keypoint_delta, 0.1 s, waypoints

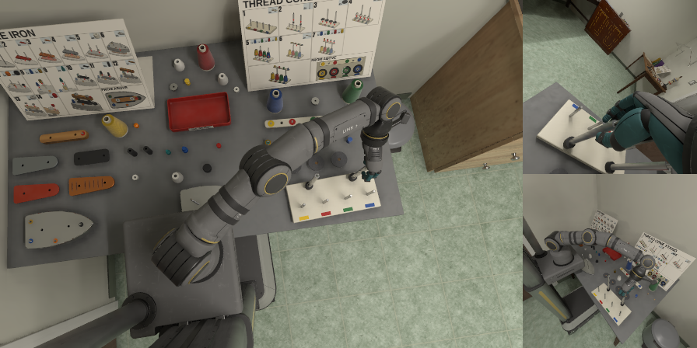R 290 923 204, 0 100 0, 2 0 -100, 17, tips 12 24 104, 17 54 105, 4 54 105. Base. Camera 1095, 0 98 20, 100 0 0

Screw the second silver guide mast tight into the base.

R500500500487500492513500507t499500500i500500500m500500500 B500500500
